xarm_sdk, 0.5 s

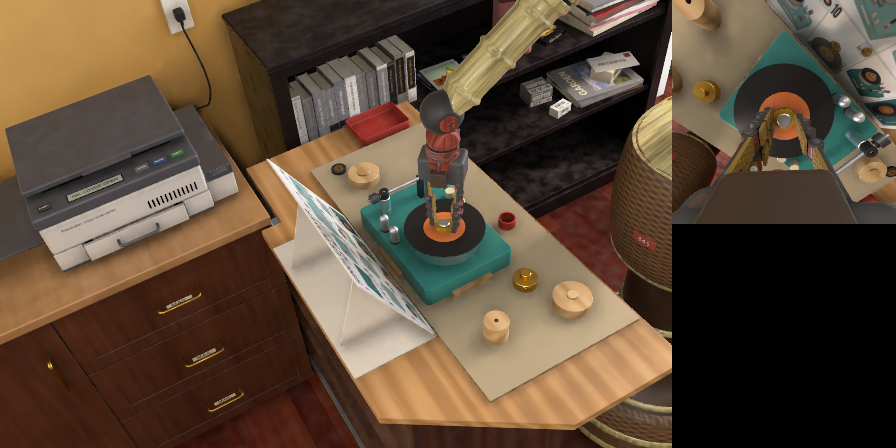R 595 -231 135, 0 0 -100, 59 -80 1, 35. Camera 1277 581 1207, -33 -63 -71, -81 57 -13
arm.set_servo_cartesian([595.4, -230.8, 135.5, 179.6, -0.1, 36.5])
arm.set_gripper_position(222)

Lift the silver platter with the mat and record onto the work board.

arm.set_servo_cartesian([595.3, -231.0, 135.6, 179.5, -0.4, 36.5])
arm.set_gripper_position(74)
